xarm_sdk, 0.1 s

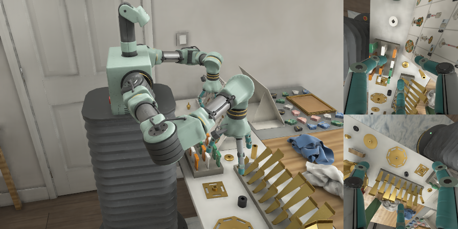R 337 -453 371, 0 0 -100, 0 100 0, 142, tips 0 -82 147, 71 41 147, -71 41 147. L 416 113 259, -1 1 -100, 68 74 0, 70, tips 0 43 147, 37 -21 147, -37 -21 147. Base. Camera 40 -1212 969, 11 87 -49, 99 -14 -3
right.set_servo_cartesian([336.8, -452.5, 371.5, 179.9, 0.1, 179.8])
right.set_gripper_position(850)
right.move_thumb(0.0, -81.8, 146.7)
right.move_index(70.7, 40.8, 146.7)
right.move_middle(-70.7, 40.8, 146.7)
left.set_servo_cartesian([416.3, 113.2, 258.8, 180.0, -0.6, 137.4])
left.set_gripper_position(419)
left.move_thumb(0.0, 43.1, 146.8)
left.move_index(37.2, -21.5, 146.6)
left.move_middle(-37.2, -21.5, 146.6)
base.move(0.0, 0.0, 0.0)

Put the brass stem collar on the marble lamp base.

right.set_servo_cartesian([336.3, -452.2, 371.6, 179.9, 0.2, 179.8])
left.set_servo_cartesian([432.4, 55.1, 236.5, 179.9, -0.2, 137.8])
left.set_gripper_position(420)
left.move_thumb(0.0, 43.4, 146.8)
left.move_index(37.5, -21.6, 146.7)
left.move_middle(-37.5, -21.6, 146.7)
base.move(-0.1, -0.1, 0.0)
